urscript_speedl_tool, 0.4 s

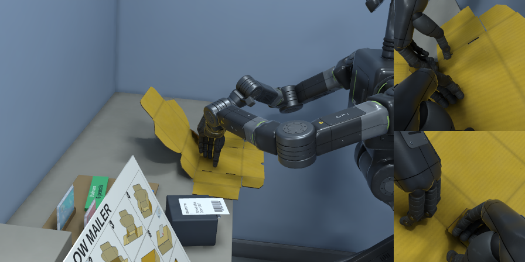R 104 645 1557, -7 99 -9, -98 -9 -15, 22, tips 15 28 124, 21 65 126, 4 66 125, -12 67 121, -27 68 109. L 112 663 1438, 0 100 -3, 6 -3 -100, 47, tips 15 -16 124, 21 -78 126, 4 -78 125, -12 -78 122, -28 -80 109. Base. Camera 1502, 3 37 93, 100 -8 0

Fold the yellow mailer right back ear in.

speedl(in_tool([-0.013, -0.065, -0.041, 0.00, 0.00, 0.00]), a=5) # right
rq_move(194) # right
set_thumb([0.000, 0.000, 0.000]) # right
set_index([0.000, 0.000, 0.000]) # right
set_middle([-0.002, -0.001, 0.002]) # right
set_ring([0.000, 0.000, 0.000]) # right
set_little([0.000, 0.000, 0.000]) # right
speedl(in_tool([0.000, 0.000, 0.000, 0.00, 0.00, 0.00]), a=5) # left
rq_move(125) # left
set_thumb([0.000, 0.000, 0.000]) # left
set_index([0.000, 0.000, 0.000]) # left
set_middle([0.000, 0.000, 0.000]) # left
set_ring([0.000, 0.000, 0.000]) # left
set_little([0.000, 0.000, 0.000]) # left
set_base([0.000, 0.000, 0.000])
